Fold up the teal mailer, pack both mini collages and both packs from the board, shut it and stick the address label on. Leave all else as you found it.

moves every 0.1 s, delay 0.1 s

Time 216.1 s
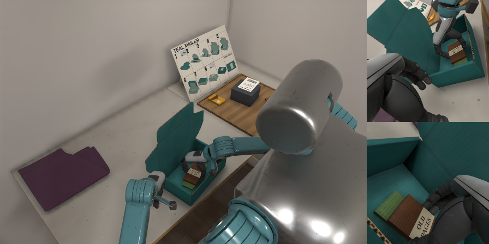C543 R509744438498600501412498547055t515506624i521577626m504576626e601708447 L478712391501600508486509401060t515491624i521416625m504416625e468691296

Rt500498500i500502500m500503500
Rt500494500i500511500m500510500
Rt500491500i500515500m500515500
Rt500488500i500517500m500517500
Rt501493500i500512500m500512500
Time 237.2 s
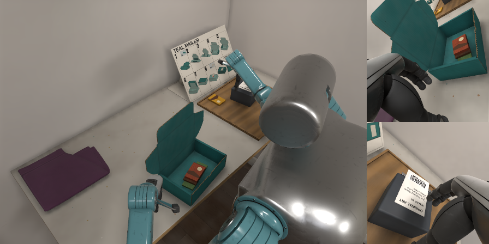C543 R566717557502600501574498567091t515494624i521599626m504599625e583687482 L476712386500600509502509400060t515491624i521416625m504416625e483691290

B510480546
B506487530
hold
hold
hold
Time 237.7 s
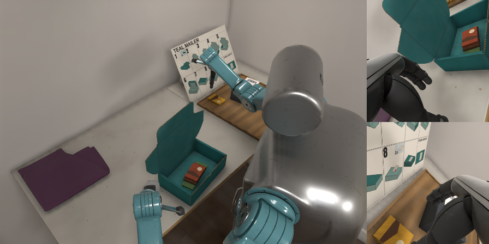C543 R544717563502600501566498575091t515494624i521599626m504599625e572687489 L475712382499600508514509401060t515491624i521416625m504416625e491691288

hold
R500501501
hold
hold
R500504500t500501500
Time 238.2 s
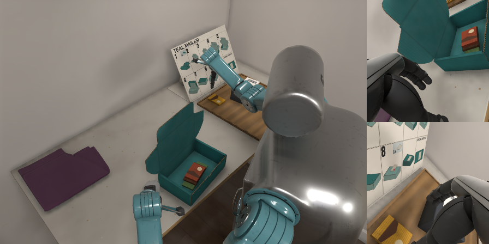C543 R544717563501600502566498575091t515494624i521599626m504599625e573687489 L475712382499600508513509401060t515491624i521416625m504416625e491691288

R499524501500501500500t500505500i500496500m500495500
R499545501500502500500t500505500
R499553500501502500500t500505500i500496500m500495500
R499550500t500505500i500496500m500495500
R499542500t500505500m500495500
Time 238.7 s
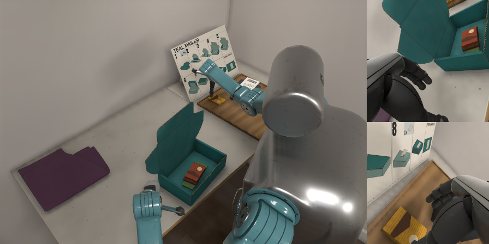C543 R544737563502600502568497574078t515501624i521594626m504593625e571691485 L475712382499600508513509401060t515491624i521416625m504416625e491691288

R500532500500500500500t500505500i500496500m500495500
R500517500t500505500i500496500m500495500
R500506500t500505500m500495500
Rt501505500i500496500m500495500
Rt501505500m500495500
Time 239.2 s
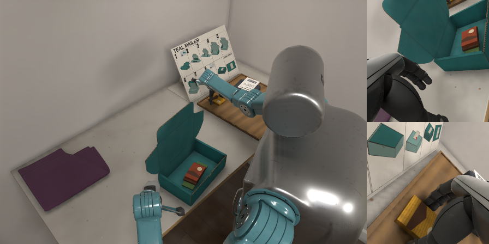C543 R544745563501600502568498574068t514505624i521589626m504586625e570690485 L475712381499600509513509401060t515491624i521416625m504416625e491691288

Rt501505500i500496500m500495500
Rt501506500i500496500m500495500
Ri500496500m500495500
Rt501506501i500496500m500495500
Ri500496500m500495500
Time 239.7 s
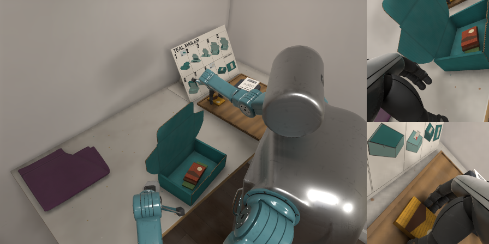C543 R543745563501600502568498574058t514507624i521582626m505577626e570690485 L475712381499600509513509401060t515491624i521416625m504416625e491691288

Rt501506500i500496500m500495500
Rt501500500i501495500m500499500
Ri501495500
Ri500494500
Ri500494500
Rt501507500i500496499m500497499
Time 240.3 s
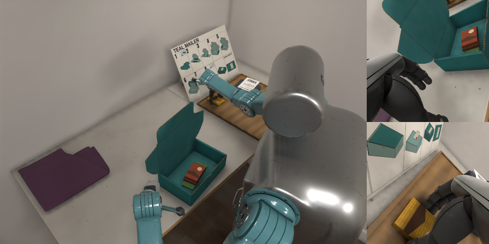C543 R544745563501600502568498574054t515506624i521574626m505575626e570690485 L475712382499600508513509401060t515491624i521416625m504416625e491691288

Rt501522498i499489497m500493498
Rt503535495i499481495m500489497
R501500500t503539493i499479494m500489497
R501497500t503540492i499477494m500488497
R501490500
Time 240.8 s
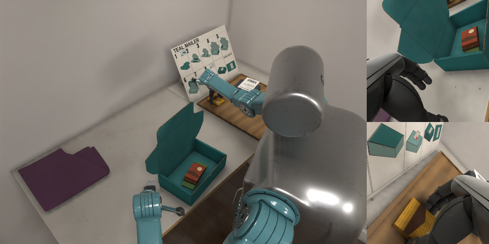C543 R544745563501600502568498574050t514508624i521573625m504573625e570691485 L475712382499600508513508401060t515491624i521416625m504416625e491691288

R500479500m500487496
R500469500t503538492i500476493
R500460500
R500464500
R500480500
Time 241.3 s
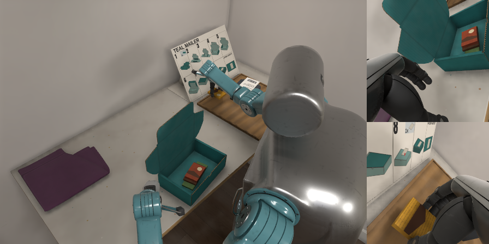C543 R544729563501600502568497574050t514509624i521573626m504573625e572690486 L475712382499600508513509401060t515491624i521416625m504416625e491691288

hold
hold
R500485494500491500500
R500472485500481500500
R501477477500472500500e537521494
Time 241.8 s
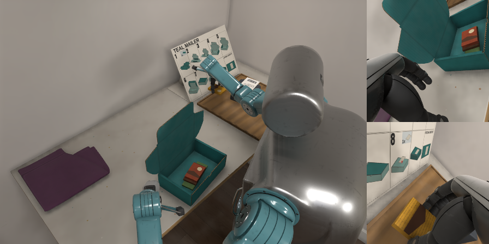C543 R543724562501600502561497579050t514509624i521573626m504573625e573691486 L475712382499600508513508401060t515491624i521416625m504416625e491691288

R501491472500466500500e544522491
R501500470499462499500
R501501470499462500500
R500501469499462500500
R501500469500462500500
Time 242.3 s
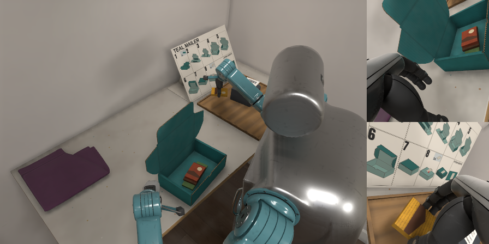C543 R544720547500600503504497600050t514509624i521573626m504573625e594701481 L475712382499600509513509401060t515491624i521416625m504416625e491691288

R501500470500461500500
R501500470499461500500
R500500470499462500500
R500501470499462501500
R500501468499462501500
